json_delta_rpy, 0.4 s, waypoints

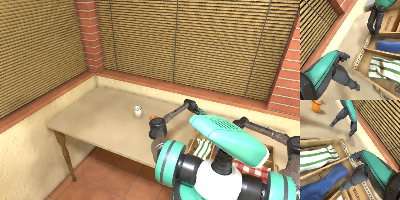R 604 22 954, 0 2 -100, 82 58 1, 96, tips 15 -9 124, 22 103 125, 4 103 125, -13 104 121, -28 102 104. L 677 212 953, 0 0 -100, -82 57 0, 96, tips 15 9 124, 21 -103 125, 4 -103 125, -13 -104 122, -27 -99 105. Base. Camera -557 7 1915, 76 38 -54, 44 -90 -1

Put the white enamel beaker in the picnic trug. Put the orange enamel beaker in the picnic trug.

{"right": {"position": {"x": 0.3, "y": 0.7, "z": -0.5}, "thumb": {"thumb_x": 0.1, "thumb_y": 0.6, "thumb_z": 0.5}, "index": {"index_x": -0.1, "index_y": 0.0, "index_z": 0.3}, "middle": {"middle_x": 0.0, "middle_y": 0.2, "middle_z": 0.0}, "ring": {"ring_x": 0.1, "ring_y": -0.1, "ring_z": 0.0}, "little": {"little_x": 0.2, "little_y": -0.1, "little_z": 0.1}}, "left": {"position": {"x": 0.0, "y": 0.8, "z": -0.1}, "rotation": {"roll": -0.1, "pitch": 0.0, "yaw": 0.0}, "thumb": {"thumb_x": 0.1, "thumb_y": -0.1, "thumb_z": 0.3}, "index": {"index_x": -0.1, "index_y": 0.7, "index_z": 0.2}, "middle": {"middle_x": 0.1, "middle_y": 0.3, "middle_z": -0.1}, "ring": {"ring_x": 0.1, "ring_y": -0.4, "ring_z": 0.0}, "little": {"little_x": -0.9, "little_y": -2.6, "little_z": -1.1}}, "base": {"forward": 4.8, "left": 37.5, "turn_left": 0.1}}
